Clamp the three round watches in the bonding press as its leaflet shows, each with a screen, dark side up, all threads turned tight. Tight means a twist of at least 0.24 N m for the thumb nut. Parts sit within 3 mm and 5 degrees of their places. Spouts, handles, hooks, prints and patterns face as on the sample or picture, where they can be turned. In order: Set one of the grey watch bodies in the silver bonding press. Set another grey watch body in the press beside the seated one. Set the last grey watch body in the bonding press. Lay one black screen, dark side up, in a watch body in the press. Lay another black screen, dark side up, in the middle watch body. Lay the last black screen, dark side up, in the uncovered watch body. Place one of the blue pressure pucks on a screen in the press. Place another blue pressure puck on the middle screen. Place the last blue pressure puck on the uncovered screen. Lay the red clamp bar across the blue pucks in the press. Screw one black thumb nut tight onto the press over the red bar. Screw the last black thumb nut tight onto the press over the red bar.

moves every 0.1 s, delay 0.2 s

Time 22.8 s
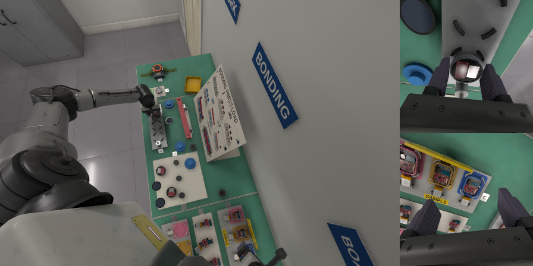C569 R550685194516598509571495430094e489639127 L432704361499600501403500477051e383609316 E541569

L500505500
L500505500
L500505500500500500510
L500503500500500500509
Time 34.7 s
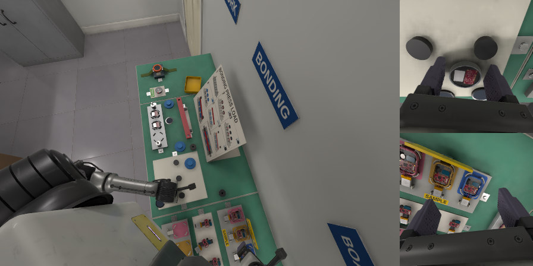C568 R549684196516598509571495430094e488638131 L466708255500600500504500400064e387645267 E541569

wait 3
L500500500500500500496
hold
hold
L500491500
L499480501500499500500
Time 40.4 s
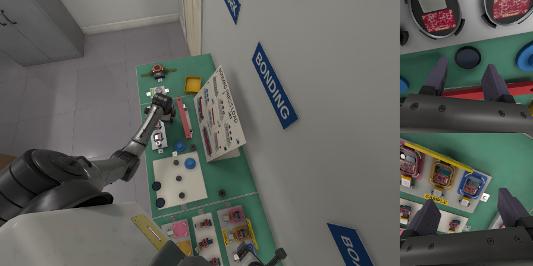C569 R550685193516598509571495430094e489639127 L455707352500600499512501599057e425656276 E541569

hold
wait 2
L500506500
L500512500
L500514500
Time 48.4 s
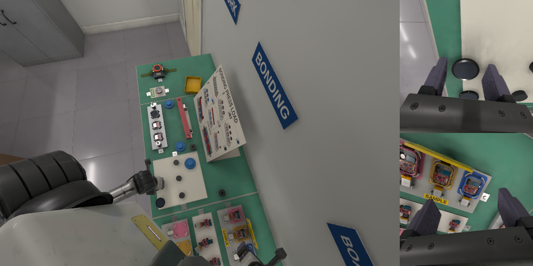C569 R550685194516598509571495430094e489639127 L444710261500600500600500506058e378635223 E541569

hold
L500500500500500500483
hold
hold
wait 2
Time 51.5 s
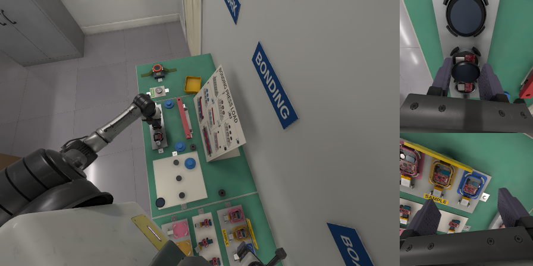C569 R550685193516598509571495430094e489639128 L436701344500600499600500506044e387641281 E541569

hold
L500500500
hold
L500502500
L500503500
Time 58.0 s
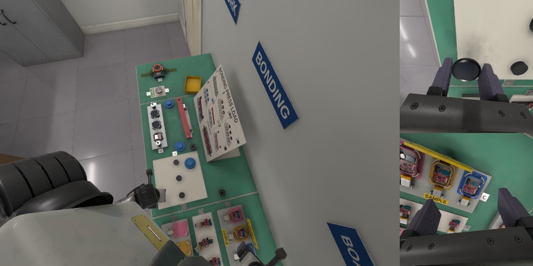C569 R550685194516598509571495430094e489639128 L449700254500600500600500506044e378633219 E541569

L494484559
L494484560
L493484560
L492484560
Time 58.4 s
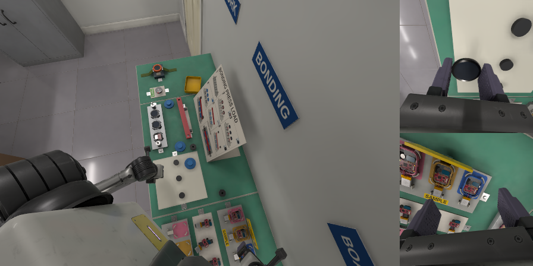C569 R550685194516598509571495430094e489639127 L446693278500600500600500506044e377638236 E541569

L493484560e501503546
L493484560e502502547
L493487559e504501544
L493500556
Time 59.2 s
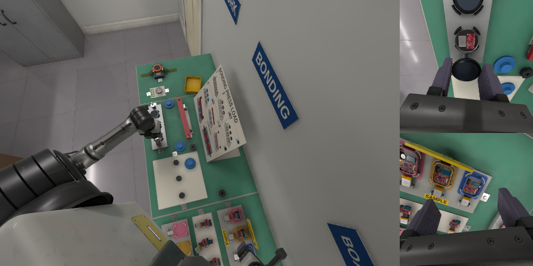C569 R550685194516598509571495430094e489639127 L441691324500600500600500506044e381641268 E541569

L500526499
L500512499
hold
hold
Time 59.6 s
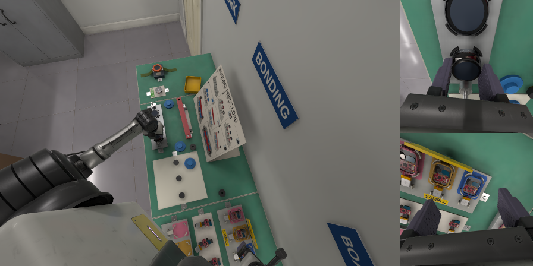C569 R550685194516598509571495430094e489639128 L440703325500600500600500506044e384643267 E541569

hold
L500501500
L500502500
L500504499
L500504499
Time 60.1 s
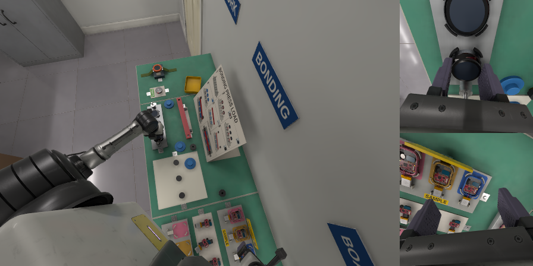C569 R550685194516598509571495430094e489639127 L441703325500600500600500506044e384644267 E541569

L500504500
L500504501
L500504500500500500511
hold
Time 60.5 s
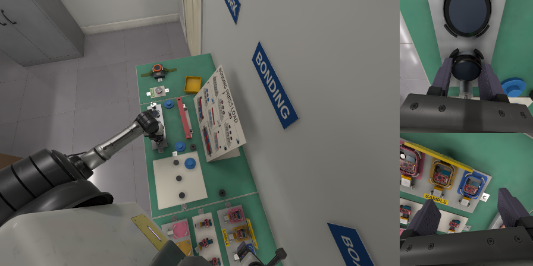C569 R550685194516598509571495430094e489639127 L441705325500600500600500506044e385644267 E541569

L500501500
hold
hold
hold
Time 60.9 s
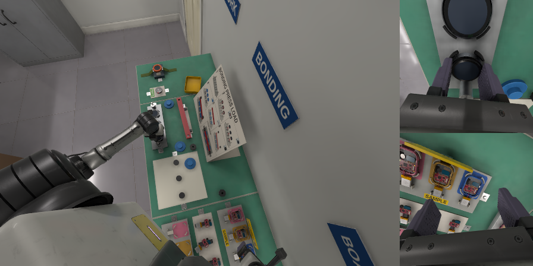C569 R550685194516598509571495430094e489639127 L441706325500600500600500506044e385644267 E541569

hold
hold
L500492500
L501484504500500500485
L503482519
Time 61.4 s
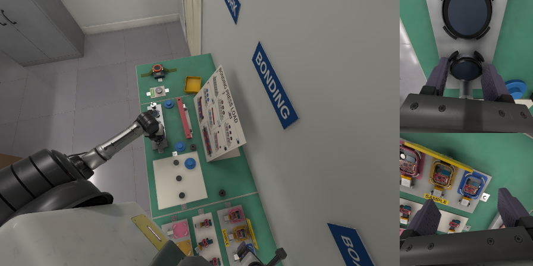C569 R550685194516598509571495430094e489639127 L441706325500600500600500506055e385644267 E541569

L506486535
L510492549
L511497554
L511500556
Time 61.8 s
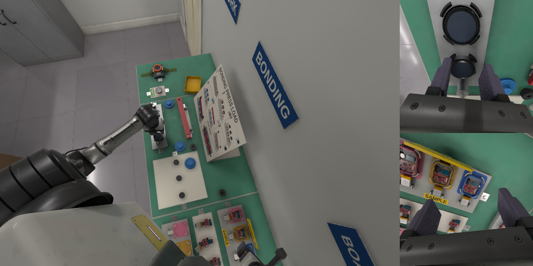C569 R550685194516598509571495430094e489639128 L442699335500600500600500506040e389644277 E541569

L511500557
L511500557
L511499556
L510500552
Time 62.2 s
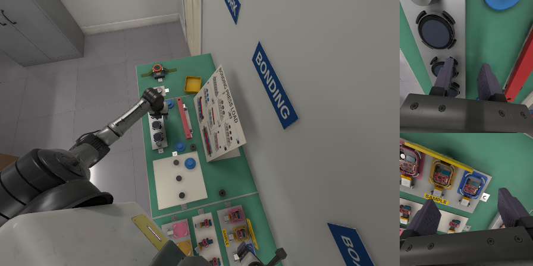C569 R550685194516598509571495430094e489639127 L447699358500600500600500506040e402643294 E541569

L509501545
L506506528
L502510513
L500509502
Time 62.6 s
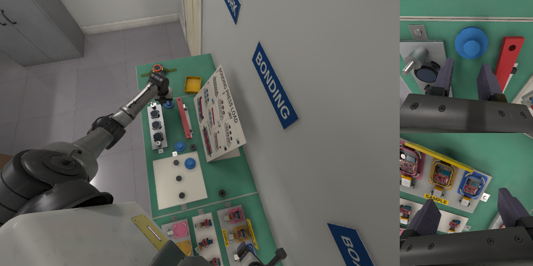C569 R550685194516598509571495430094e489639127 L451699379500600500600500506040e414639308 E541569

L500504500
hold
hold
L500506500
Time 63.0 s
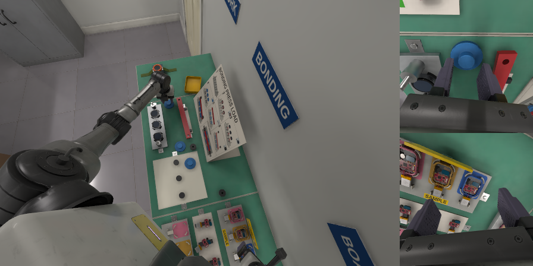C569 R550685194516598509571495430094e489639128 L451702380500600500600500505040e416638308 E541569

L500511500
L501514499
L500513500
L500511500
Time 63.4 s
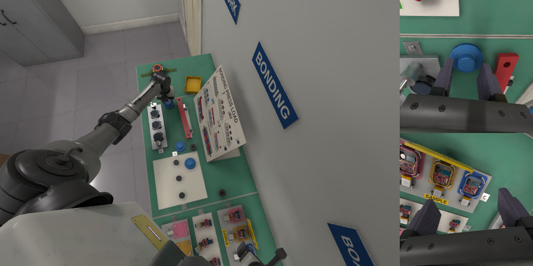C569 R550685194516598509571495430094e489639127 L451704380500600500600500506040e417639308 E541569

L500509500
L500506500
hold
L500500500
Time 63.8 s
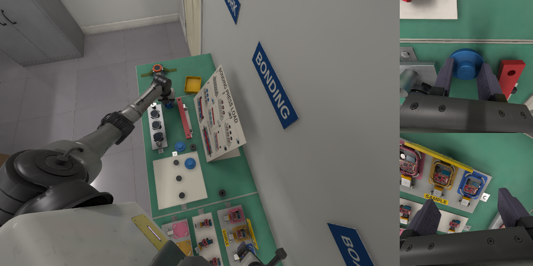C569 R550685194516598509571495430094e489639127 L451709380500600500600500505040e419639309 E541569

L500500500500500500485
hold
hold
hold
hold
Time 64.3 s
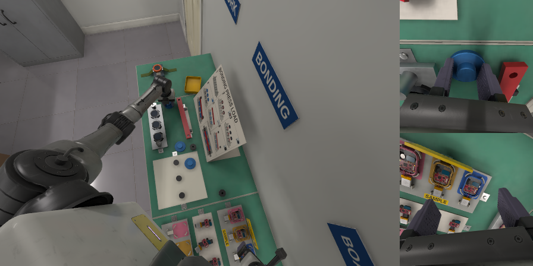C569 R550685194516598509571495430094e489639127 L451710380500600500600500506035e420639309 E541569

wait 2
L500499500500500500496
hold
L500500500
hold
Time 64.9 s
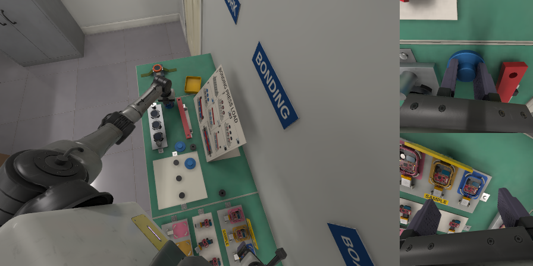C569 R550685194516598509571495430094e489639127 L451710380500600500600500505028e420639309 E541569

hold
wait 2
L500491500
L498481498
L490470491
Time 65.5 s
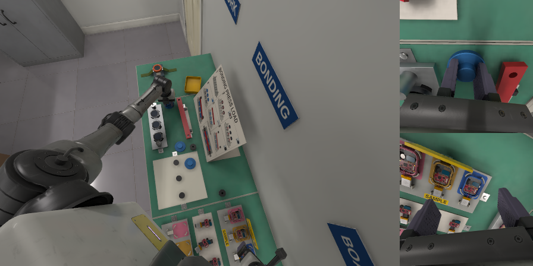C569 R550685194516598509571495430094e489639127 L451710380500600500600500505028e420639309 E541569

L482464482
L474460475
L470462470
L467473467
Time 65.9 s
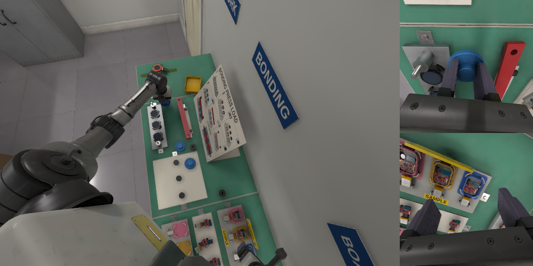C569 R550685194516598509571495430094e489639127 L445694374500600501600500505028e405639303 E541569

L468489467500500500500
L478515477
L490534489
L498535497
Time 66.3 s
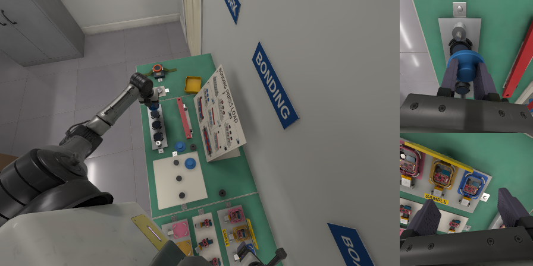C569 R550685193516598509571495430094e489639127 L433689362500600501600500505028e390638292 E541569

L500524500
L499511501
hold
hold
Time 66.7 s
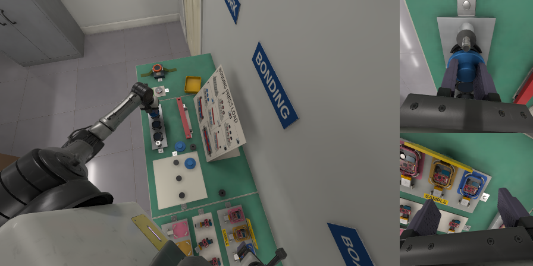C569 R550685194516598509571495430094e489639128 L432700361500600501600500506028e392640291 E541569

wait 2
L500502500
L500505500
L500506500
L500505500
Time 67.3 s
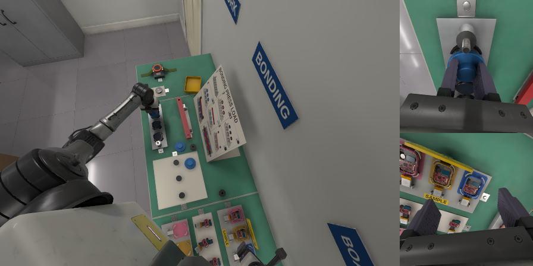C569 R550685194516598509571495430094e489639127 L432701361500600501600500506028e392640291 E541569

L500505500
L500504500500500500511
L500503500
hold
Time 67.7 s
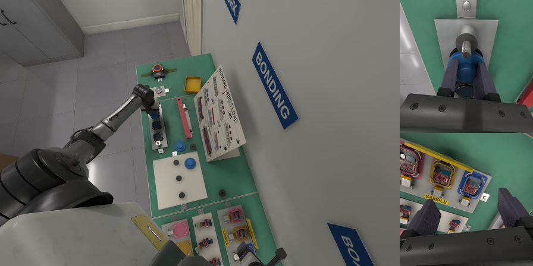C569 R550685194516598509571495430094e489639127 L432703361500600501600500505028e393641290 E541569

hold
hold
hold
hold
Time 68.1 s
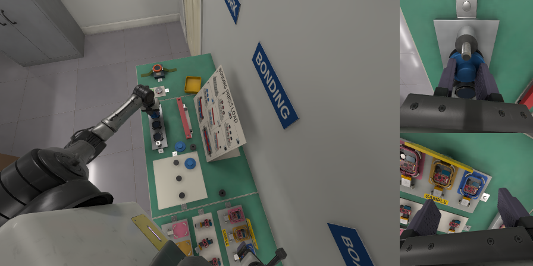C569 R550685194516598509571495430094e489639127 L432704361500600501600500505038e394641290 E541569

hold
L500490500
L502480497500501500500
L512476486501507500503
L523480470500515500500
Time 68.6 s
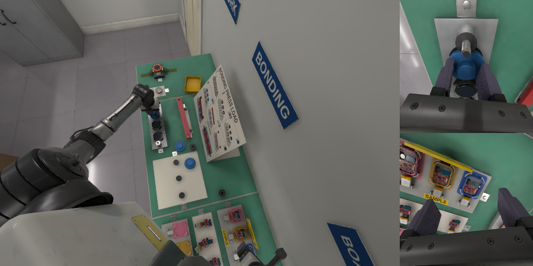C569 R550685194516598509571495430094e489639127 L432700361500600501600500505039e392640290 E541569

L533491458499521500500
L538501453499524500500
L540506450499525500500
L541506449499526500500
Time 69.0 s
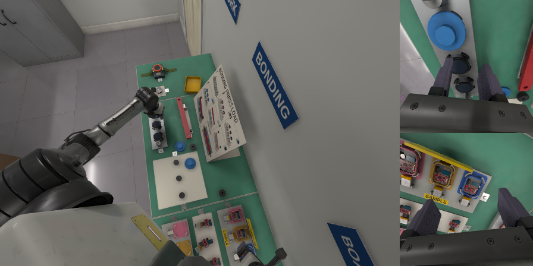C569 R550685194516598509571495430094e489639128 L442695348500600501599500483042e389640287 E541569

L540506449499526500500
L540506451500525500500
L538506454500524500500
L534506458499521500500
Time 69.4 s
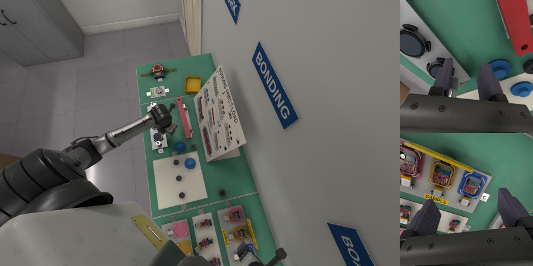C569 R550685194516598509571495430094e489639128 L461698324500600501583501444042e392644282 E541569

L522509472499514500500
L511512486499507499500
L503509496500503499500
L500503500500501500500
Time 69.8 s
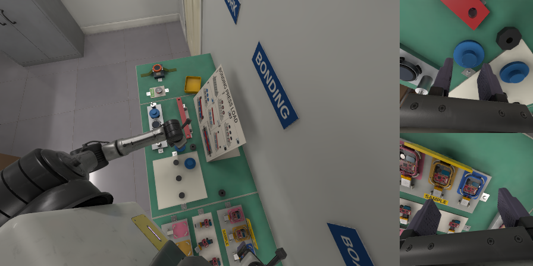C569 R550685194516598509571495430094e489639128 L472701312500600500569500427042e397647281 E541569

L500500500
hold
L500501500
L500506500
L500511501
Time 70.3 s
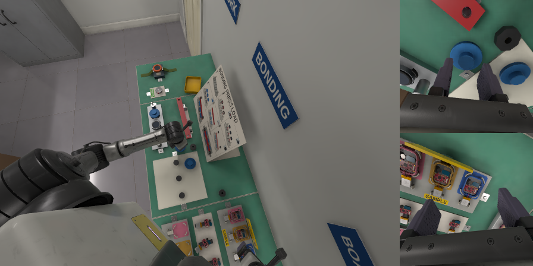C569 R550685194516598509571495430094e489639127 L472702312500600500568500427042e397647280 E541569

L500513500
L500512500
L500511500
L500509500
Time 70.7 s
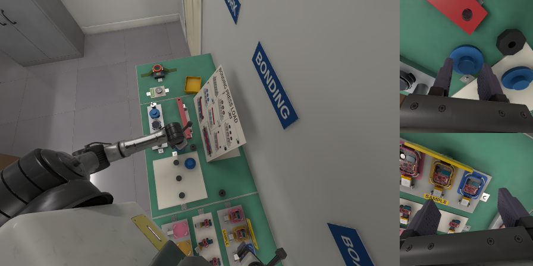C569 R550685194516598509571495430094e489639127 L472706312500600500568500427042e398648280 E541569

L500506500
hold
hold
L500500500500500500483
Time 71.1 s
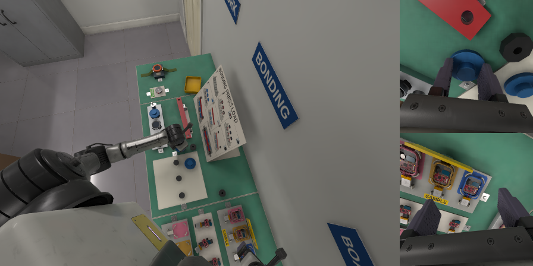C569 R550685194516598509571495430094e489639127 L472710312500600500568500427042e398648279 E541569

hold
hold
hold
hold
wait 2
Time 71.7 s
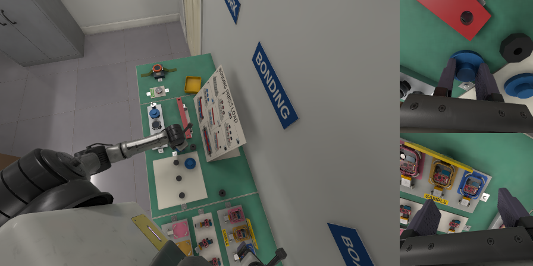C569 R550685194516598509571495430094e489639127 L472710312500600500568500427028e398648279 E541569

hold
L499490501500500500496
L496481503
L484478515
L470480527
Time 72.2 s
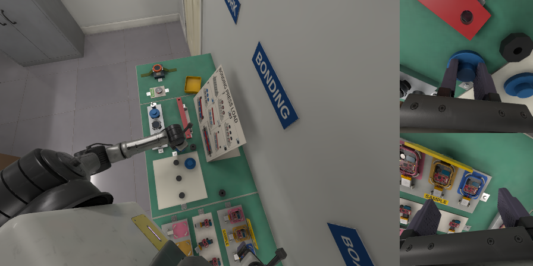C569 R550685193516598509571495430094e489639127 L472708312500600500568500427028e398648279 E541569

L459483536
L455486539
L455489541
L455490541501499500500
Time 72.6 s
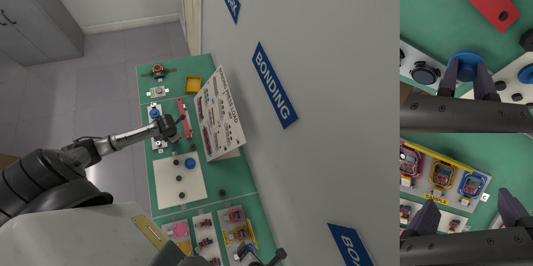C569 R550685194516598509571495430094e489639127 L461700321500600500568500427028e389641284 E541569

L458494538
L464500532
L479508519
L492514507
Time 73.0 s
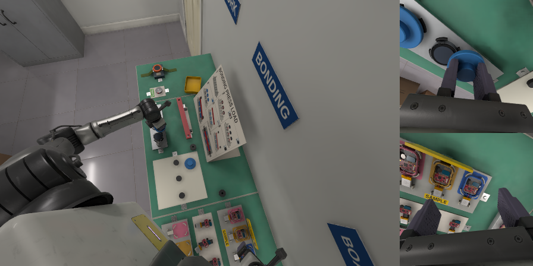C569 R550685194516598509571495430094e489639127 L442696338500600501569500427028e378630290 E541569

L499512500
hold
hold
hold
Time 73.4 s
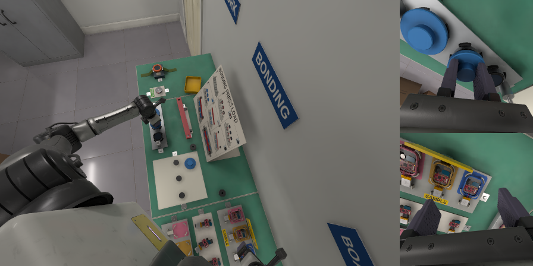C569 R550685193516598509571495430094e489639127 L437700343500600501569500427028e378629291 E541569

hold
L500502500
L500504500
L501505500
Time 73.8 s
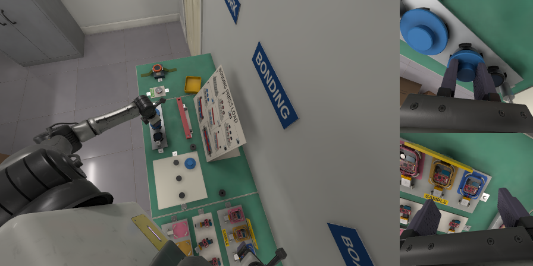C569 R550685194516598509571495430094e489639127 L436700343500600501569501427028e378629291 E541569

L501505500
L500505500
L499505500500500500511
hold
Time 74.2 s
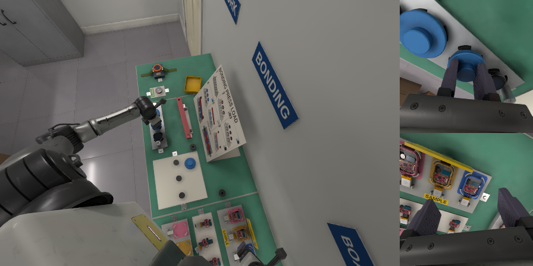C569 R550685194516598509571495430094e489639127 L437702343500600501569501427028e379630291 E541569

L500501500
hold
hold
hold
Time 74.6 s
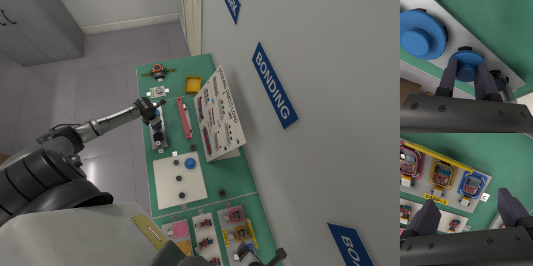C569 R550685194516598509571495430094e489639127 L436704343500600501569501427039e379631291 E541569

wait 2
L500490500
L502479498500502500503
L509469490500508500500
L519467479500515500500
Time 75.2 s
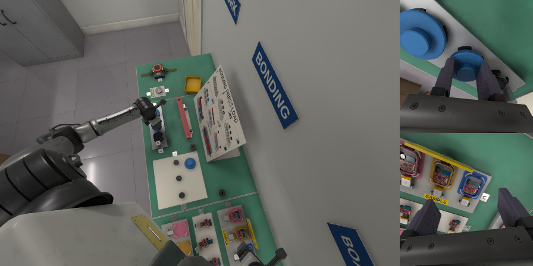C569 R550685193516598509571495430094e489639127 L437702343500600501569500427039e379630291 E541569

L530480466500524500500
L539497457500531500500
L544507452499535500500
L544508452499535500500
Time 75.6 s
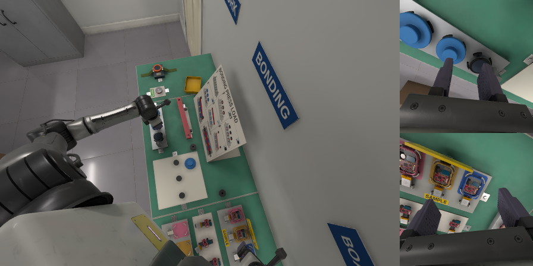C569 R550685194516598509571495430094e489639127 L444691335500600501552501415042e376626293 E541569

L543508452500535500500e525522498
L543508452500535500500e529523497
L544508452499535500500e532523498
L543507454499534500500
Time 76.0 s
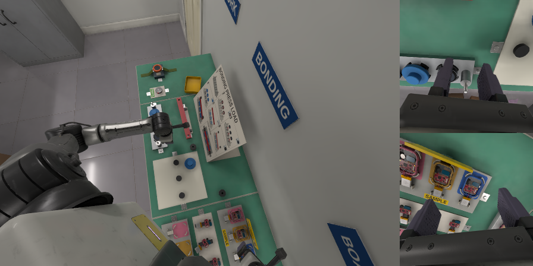C569 R550685194516598509571495430094e489639127 L462694315500600501504501400042e384633293 E541569

L540507456500532500500
L535507460500529500500
L524510473500520500500
L512512487500510500500
